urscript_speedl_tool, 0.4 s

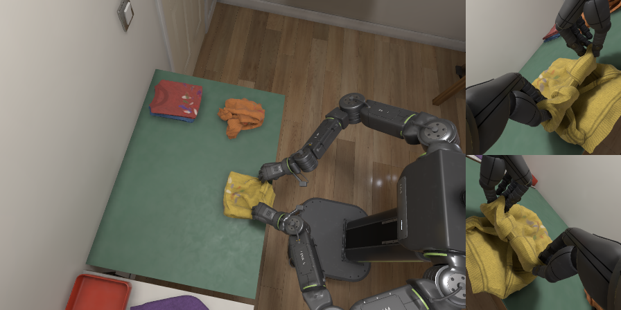R 199 1090 310, -21 98 -4, -96 -21 -17, 2, tips 13 28 105, 17 43 106, 5 42 107, -11 38 102, -24 40 92. L 173 1091 189, -18 98 11, 82 21 -53, 0, tips 12 -31 105, 18 -41 105, 3 -41 105, -11 -38 102, -23 -39 92. Base. Camera 1155, 6 93 36, 100 -7 0

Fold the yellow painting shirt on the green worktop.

speedl(in_tool([0.011, -0.042, 0.038, -0.24, -0.01, 0.04]), a=5) # right
rq_move(255) # right
set_thumb([0.000, 0.000, 0.000]) # right
set_index([0.000, 0.000, 0.000]) # right
set_middle([0.000, 0.000, 0.000]) # right
set_ring([0.000, 0.000, 0.000]) # right
set_little([0.000, 0.000, 0.000]) # right
speedl(in_tool([0.006, 0.042, 0.033, 0.24, -0.02, -0.03]), a=5) # left
rq_move(255) # left
set_thumb([0.000, 0.000, 0.000]) # left
set_index([0.000, 0.000, 0.000]) # left
set_middle([0.000, 0.000, 0.000]) # left
set_ring([0.000, 0.000, 0.000]) # left
set_little([0.000, 0.000, 0.000]) # left
set_base([0.000, 0.000, 0.000])
